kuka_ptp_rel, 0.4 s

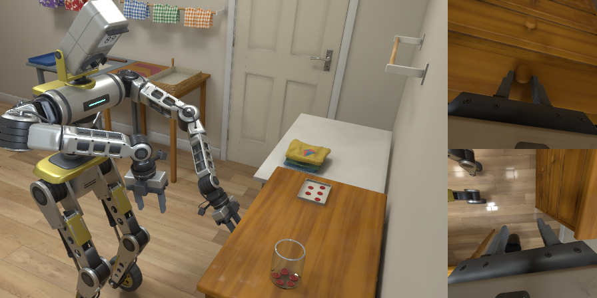R joints 112 39 -118 96 -72 68 -56, 482 -168 961, 5 13 -99, 96 26 8, 60. L joints 75 7 -116 49 -130 41 81, 659 96 760, 63 6 -77, -9 100 0, 36. Torso joints 401. Base. Camera 1090 -873 1644, -42 78 -46, 87 49 5

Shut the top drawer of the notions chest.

L: PTP_REL {A1 -0.03, A2 -0.05, A3 0.05, A4 -0.09, A5 0.06, A6 0.05, A7 0.02}
L: GRIP(62.3)
SET_base({forward -0.3, left 0.0, turn_left 0.01})
